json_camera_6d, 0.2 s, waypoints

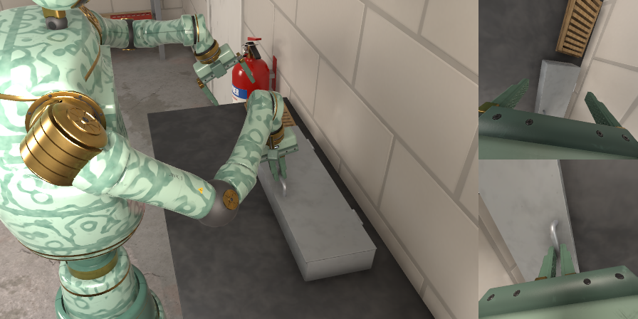R 103 38 1233, 21 76 61, -95 31 -6, 10. L -18 -196 1345, 47 64 60, 85 -52 -12, 110. Base. Camera 861, 0 -81 -59
{"right": {"position": [0.103, 0.038, 1.233], "rotation": [0.235, 0.571, -0.787, -0.949, 0.310, -0.059], "gripper": 0.010}, "left": {"position": [-0.018, -0.196, 1.345], "rotation": [-0.237, -0.566, 0.790, 0.848, -0.518, -0.116], "gripper": 0.110}, "base": [0.000, 0.000, 0.000]}

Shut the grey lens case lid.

{"right": {"position": [0.104, 0.039, 1.233], "rotation": [0.236, 0.572, -0.785, -0.949, 0.311, -0.059], "gripper": 0.034}, "left": {"position": [-0.018, -0.196, 1.345], "rotation": [-0.237, -0.566, 0.790, 0.848, -0.518, -0.116], "gripper": 0.110}, "base": [0.000, 0.000, 0.000]}
